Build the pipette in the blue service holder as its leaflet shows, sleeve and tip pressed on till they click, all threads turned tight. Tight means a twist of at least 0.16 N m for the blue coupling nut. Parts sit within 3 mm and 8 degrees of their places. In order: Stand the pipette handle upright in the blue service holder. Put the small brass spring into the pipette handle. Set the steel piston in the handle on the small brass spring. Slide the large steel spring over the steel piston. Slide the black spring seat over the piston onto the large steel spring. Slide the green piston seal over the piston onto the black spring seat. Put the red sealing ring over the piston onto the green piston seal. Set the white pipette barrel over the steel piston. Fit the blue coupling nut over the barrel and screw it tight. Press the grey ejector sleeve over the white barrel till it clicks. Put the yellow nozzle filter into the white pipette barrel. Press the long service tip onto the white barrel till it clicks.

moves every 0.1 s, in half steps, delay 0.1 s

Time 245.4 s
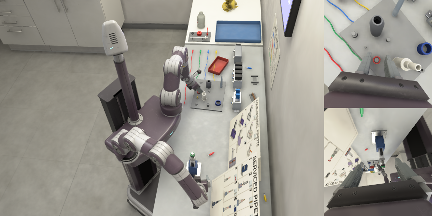C550 R509876437500565576400500499094e471789423 L528921635543588521544500410039e497804601

hold
L500508500
L501516503
L500518500
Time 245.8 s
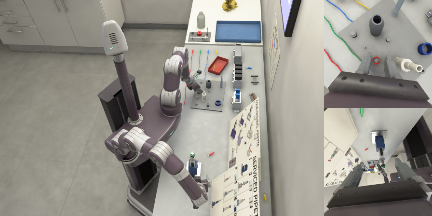C550 R509876437500565576400500499094e471789423 L528922635543588521544500410039e497805601

L500514500
L498508499
hold
hold
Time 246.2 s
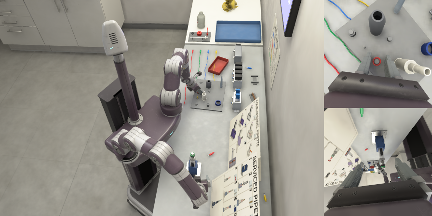C550 R509876437500565576400500499094e471789423 L529925635543588521544500410039e497808601

L498498499500500500482
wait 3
L498498499500500500496
hold
hold
L500462500
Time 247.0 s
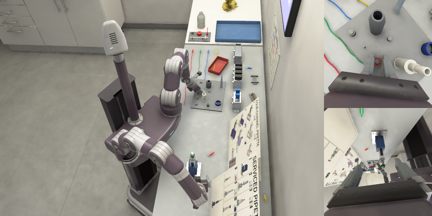C550 R509876437500565576400500499094e471789423 L529925635543588521544500410024e497808601

L498426499
L499402494500510500500
L500402486500522500500
L506414463498532499500
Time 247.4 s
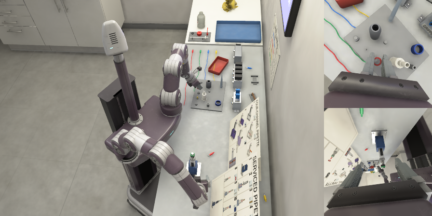C550 R509876437500565576400500499094e471789423 L529910634544588520540501408024e496797599

L509436433498538499500
L513458410498540499500
L513474398498540499500
L515480392498542499500
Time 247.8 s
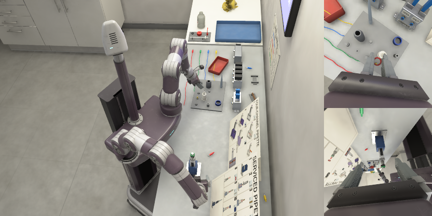C550 R509876437500565576400500499094e471789423 L531898621547588508515501401024e496784593

L512480392498542499500
L511480394498540499500
L511482394498540499500
L511482394498542499500
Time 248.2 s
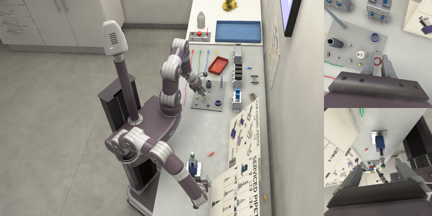C550 R509876437500565576400500499094e471789423 L534895599548588495487501401024e498778585

L511482394497542501500
L511480394497542501500
L509480393498540499500
L508482395498540499500
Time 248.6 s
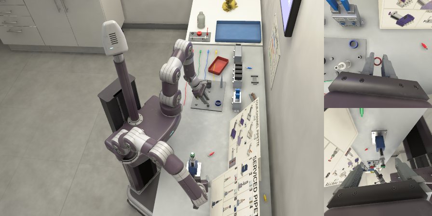C550 R509876437500565576400500499094e471789423 L537891578544588481459500409024e502774576

L508482395498540499500
L508482395498542499500
L507480396498540499500
L507480396498540499500
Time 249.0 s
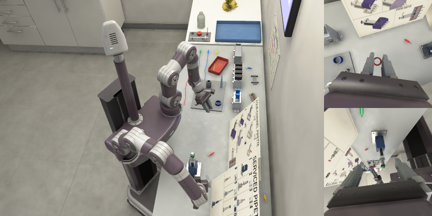C550 R509876437500565576400500499094e471789423 L539888557537588470435501424024e506770565

L503480399498540499500
L499480398497542501500
L494480397497540501500
L488480400497540498500
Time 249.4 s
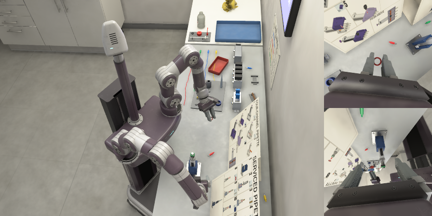C550 R509876437500565576400500499094e471789423 L540884535526588461417500445024e509766553

L479480399497540498500
L472478402498542499500
L466480404497540501500
L457480406497540501500
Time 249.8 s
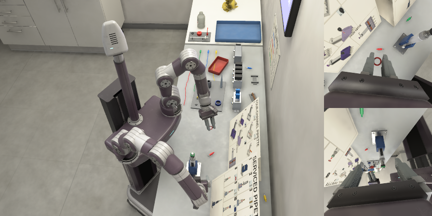C550 R509876437500565576400500499094e471789423 L536880515515588455405501470024e508763541

L449480410497540501500
L442480415497540501500
L437480419497542501500
L433480421497542501500
